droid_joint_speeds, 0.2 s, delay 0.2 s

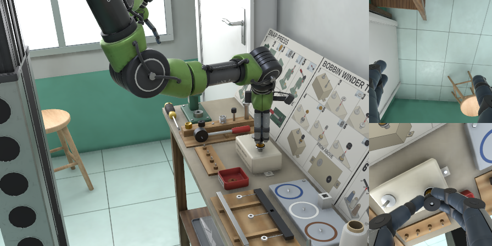R joints -20 13 72 32 -62 121, 533 1 102, -2 -3 -100, -34 -94 4, 12, tips 0 -16 144, 12 10 145, -12 17 146. L joints 62 32 63 -38 -112 -71, 285 730 222, 0 0 -100, -100 0 0, 126, tips 0 75 145, 12 -74 147, -12 -74 147. Torso joints 771. Base. Camera 123 -1092 689, 16 89 -42, 98 -20 -6

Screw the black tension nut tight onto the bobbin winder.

[-0.03, 0.00, 0.00, -0.16, 0.04, 0.26, 1.00, 0.000, 0.001, -0.006, 0.000, 0.000, 0.000, 0.000, 0.011, 0.005, 0.00, 0.01, -0.03, 0.00, 0.01, 0.01, 0.00, 0.000, 0.000, 0.000, 0.000, 0.000, 0.000, 0.000, 0.000, 0.000, 0.000, 0.000, -0.001, 0.00]
